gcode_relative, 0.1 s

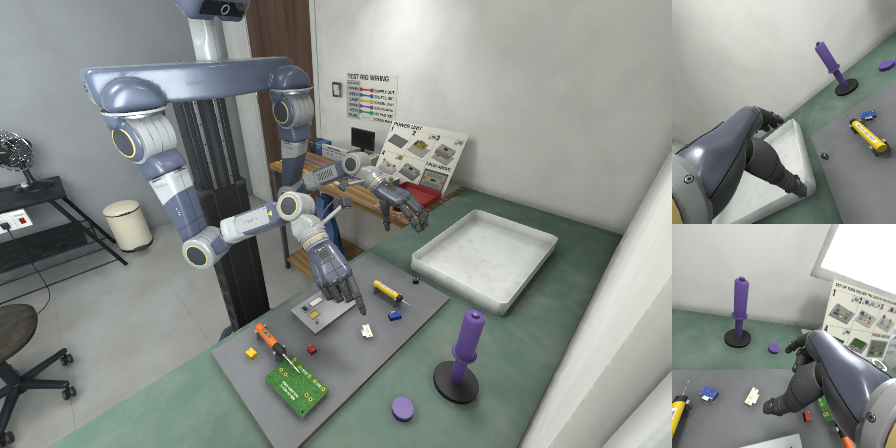R 562 -12 151, 32 23 -92, 87 -44 20, 59, tips 15 -4 124, 15 96 125, 6 43 75, -10 40 66, -22 39 60. L 482 269 170, 41 5 -91, -91 2 -41, 96, tips 15 12 123, 21 -106 124, 4 -106 125, -13 -107 122, -28 -104 102. Base. Camera 897 -364 631, -63 58 -52, 68 73 -2

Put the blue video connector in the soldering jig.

T1 G91 G1 X3.0 Y13.7 Z-8.9 A0.9 B0.5 C-0.4 S41.7
T1 M100 (thumb) 0.1 3.5 -0.4
T1 M100 (index) 0.0 -4.0 -0.6
